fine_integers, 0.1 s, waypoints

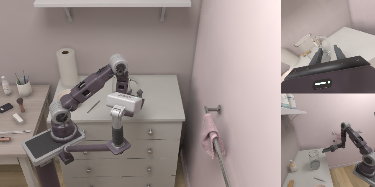R 567 42 156, 67 67 -33, 61 -74 -27, 46. Camera -251 -1019 1211, 49 61 -62, 78 -62 1
56727,4231,15600,-20984,-5276,-13234,4628

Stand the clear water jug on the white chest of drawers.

60624,7502,13600,-21009,-5191,-13264,4628
